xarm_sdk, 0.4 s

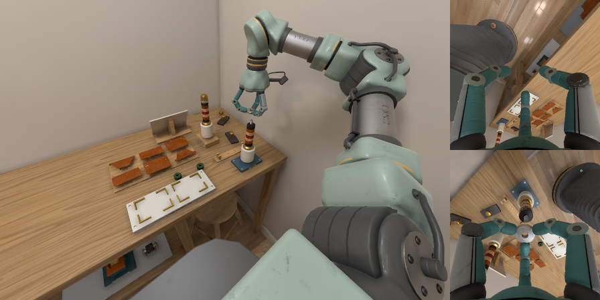R 453 -464 251, 0 0 -100, -34 94 0, 28, tips 0 -23 132, 19 11 131, -19 11 131. L 278 281 302, 0 0 -100, 50 87 0, 55, tips 0 36 146, 31 -18 146, -31 -17 146. Base. Head -39 42. Camera 90 -53 556, 58 -47 -67, -63 -78 0
right.set_servo_cartesian([452.7, -463.6, 251.3, 179.9, 0.3, -160.1])
right.set_gripper_position(169)
right.move_thumb(0.0, -22.7, 131.6)
right.move_index(19.3, 10.6, 131.2)
right.move_middle(-18.8, 10.6, 131.2)
left.set_servo_cartesian([277.8, 280.9, 301.9, 179.9, -0.2, 150.2])
left.set_gripper_position(330)
left.move_thumb(0.0, 35.7, 146.2)
left.move_index(30.7, -18.0, 146.3)
left.move_middle(-31.0, -17.2, 146.0)
base.move(0.0, 0.0, 0.0)
head.move(-38.7, 41.8)

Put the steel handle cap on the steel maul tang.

right.set_servo_cartesian([450.6, -464.7, 242.9, 180.8, -0.4, -160.1])
right.set_gripper_position(81)
right.move_thumb(0.0, -17.4, 129.1)
right.move_index(11.4, 6.8, 127.0)
right.move_middle(-11.7, 6.5, 127.6)
left.set_servo_cartesian([277.9, 280.8, 301.9, 179.9, -0.2, 150.2])
left.set_gripper_position(329)
left.move_thumb(0.0, 35.8, 146.2)
left.move_index(30.8, -18.1, 146.2)
left.move_middle(-31.1, -17.3, 146.0)
base.move(-0.1, 0.1, 0.0)
